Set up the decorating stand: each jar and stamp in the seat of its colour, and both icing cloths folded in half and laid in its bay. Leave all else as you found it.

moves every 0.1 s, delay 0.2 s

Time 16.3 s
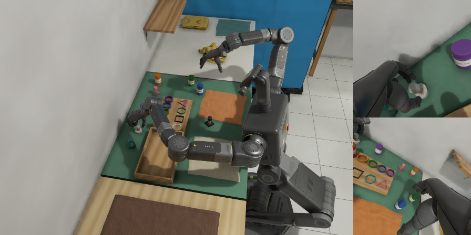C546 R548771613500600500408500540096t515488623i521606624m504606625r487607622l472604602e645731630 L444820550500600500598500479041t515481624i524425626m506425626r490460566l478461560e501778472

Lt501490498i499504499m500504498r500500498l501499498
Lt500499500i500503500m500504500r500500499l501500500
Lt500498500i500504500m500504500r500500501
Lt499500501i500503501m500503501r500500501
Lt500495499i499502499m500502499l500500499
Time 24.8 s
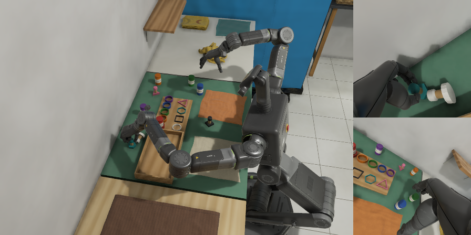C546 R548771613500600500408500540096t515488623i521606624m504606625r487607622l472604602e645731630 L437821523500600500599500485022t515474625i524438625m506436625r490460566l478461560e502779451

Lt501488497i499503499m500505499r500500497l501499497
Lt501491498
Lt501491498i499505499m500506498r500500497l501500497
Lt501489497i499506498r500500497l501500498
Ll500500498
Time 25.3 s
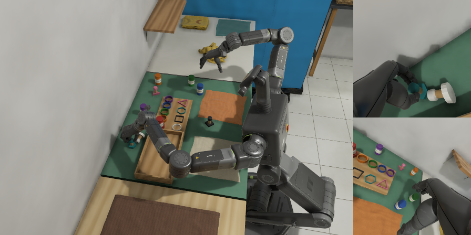C546 R548771613500600500408500540096t515488623i521606624m504606625r487607622l472604602e645731630 L437821523500600500599500485019t515471624i524437625m506437625r490460563l479460557e502779451

Lt501488497r500500497l500500498
Lm499506498l500500498
Lr500499497l500499498
L501495499
L501489499
L501479500r500499498l500499498
L502470500
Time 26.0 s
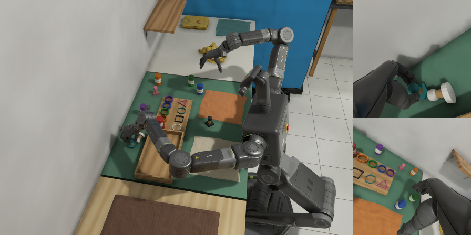C546 R548771613500600500408500540096t515488623i521606624m504606625r487607622l472604602e645731630 L437821523500600500599500485019t515471624i523438625m506437625r490459558l479460553e502779451

L509465502500501500500
L521468504500503500500r499499499
L533476507500505500500e504488491
L542486509500507500500e504492489
L546494510500508499500m500506497r500499500e504496488
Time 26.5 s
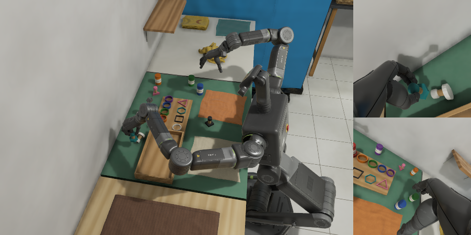C546 R548771613500600500408500540096t515488623i521606624m504606625r487607622l472604602e645731630 L440808524500600500599500484019t515471624i523438625m506437625r490458556l478459551e503774451

L547498511500508499500t501486496i499506498m500507497e503499490
L546499510500507500500t501485496i499507498e502499493
L547498511500508500500t501484495m500507497e502498494
L547498512500508499500e501497498
L546498514500508499500
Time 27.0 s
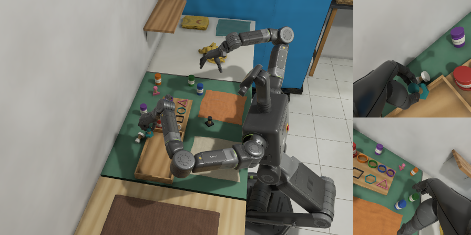C546 R548771613500600500408500540096t515488623i521606624m504606625r487607622l472604602e645731630 L464805529499600500596501471018t515471624i523438625m506437625r490457556l478459551e504771446

L542499520500508499500m500508497
L536500528500509500500
L529500536500509500500
L524501540500509500500e494496534
L521501542500508499500e495496537
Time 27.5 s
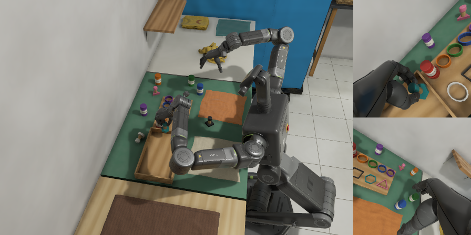C546 R548771613500600500408500539096t515488623i521606624m504606625r487607622l472604602e645731630 L484805539500600500591500458018t515471624i524438625m506437625r490457556l478459551e504770449

L519500543501508499500e497495538
L519501543501508500500
L518500543500509500500
L519501542500509500500
L519500542501508500500
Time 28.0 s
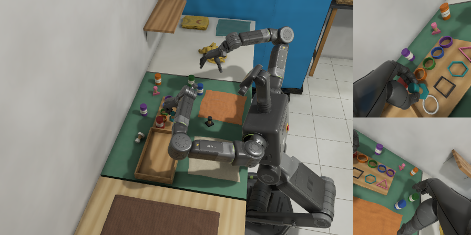C546 R548771613500600500408500540096t515488623i521606624m504606625r487607622l472604602e645731630 L494806560500600500584500445018t515471624i524438625m506437625r490457556l478459551e502768467

L519501542501508501500
L518501542501508501500e507499538
L516506537501508500500e507501533
L513513528501505500500
L508518516500503500500
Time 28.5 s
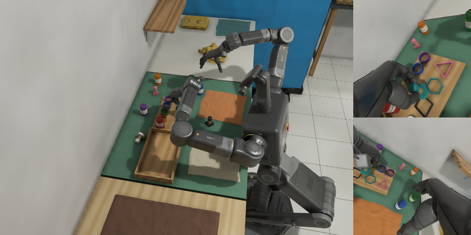C546 R548771613500600500408500540096t515488623i521606624m504606625r487607622l472604602e645731630 L502807580500600500576500435018t515471624i524438625m506437625r490457556l478459551e504769486

L504517506
L501511500
L500504498501500500500
hold
hold
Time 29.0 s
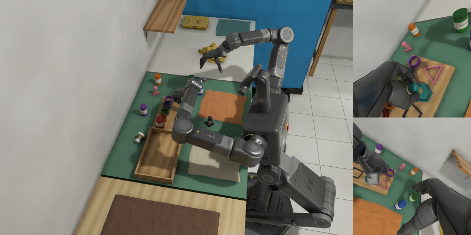C546 R548771613500600500408500540096t515488623i521606624m504606625r487607622l472604602e645731630 L506814588500600500572500431018t515471624i524438625m506437625r490457556l478459551e505772493

L501499499
L501500499
L500503499500499501500
L499506498500498501500
L499508498
L500507498
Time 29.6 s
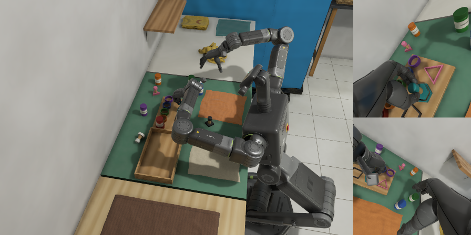C546 R548771613500600500408500540096t515488623i521606624m504606625r487607622l472604602e645731630 L505815588500600500573500431018t515471624i524438625m506437625r490457556l478459551e505773493

L501504499
hold
hold
hold
L500499499t500489497i499506498m500507497
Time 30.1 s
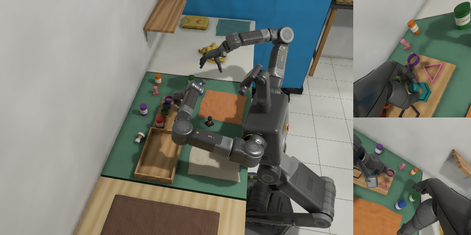C546 R548771613500600500408500540096t515488623i521606624m504606625r487607622l472604602e645731630 L505818588500600500574500432018t515471624i524438625m506437625r490457556l478459551e505774493

Lt500496499i500502499m500502499
Lt500501500i500499500m500499500
Lt500501500i500498500m500498500
Lt500501500i500498500m500498500
Lt500502500i500497500m500498500
Lt500505500i500494500m500494500r500501501l500501501
Lt500509500i500490500m500490500r500501504l501502503
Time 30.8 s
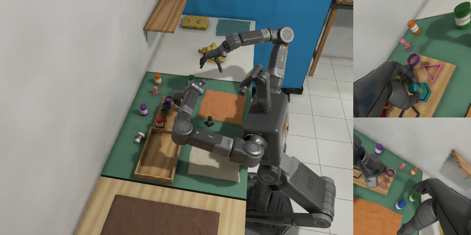C546 R548771613500600500408500540096t515488623i521606624m504606625r487607622l472604602e645731630 L505818588500600500574500432023t515473624i524436625m506435625r490457556l478459551e505774493

Lt500507500l501502505
Lr500501507l500501503
Ll500500502
Lr500501505l500500502
Lr500500502
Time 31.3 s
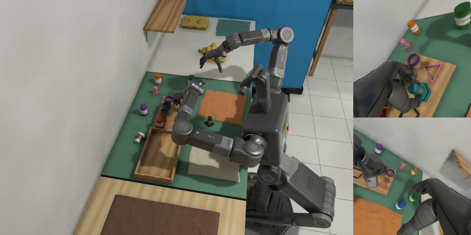C546 R548771613500600500408500540096t515488623i521606624m504606625r487607622l472604602e645731630 L505818588500600500574500432041t515481624i524426625m506425625r490459561l478461555e505774493

hold
Lr500500501l500500502
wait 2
Ll501500501
L501497499
L501492499
L500485498
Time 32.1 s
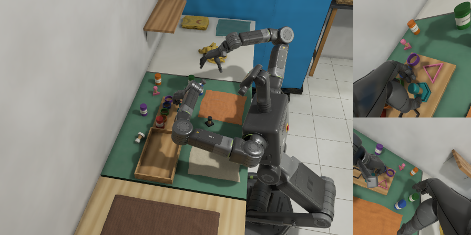C546 R548771613500600500408500540096t515488623i521606624m504606625r487607622l472604602e645731630 L505818588500600500574500432042t515482624i524425625m506425625r490460566l478461559e505774493

L500476497
L498469494501499499500e502483497
L494470482502498498500
L487476468504497497500
L482486455505496496500
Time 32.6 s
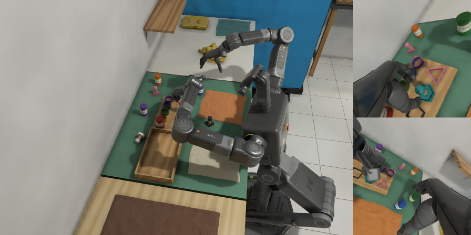C546 R548771613500600500408500539096t515488623i521606624m504606625r487607622l472604602e645731630 L505808587500600501574500433042t515482624i524425625m506425625r490460566l479461559e505770493

L480493451506495495500
L480497449507495495500e494510444
L480498450507495495500e498510444
L480497450506495495500e502510444
L480498451506495495500e506511446
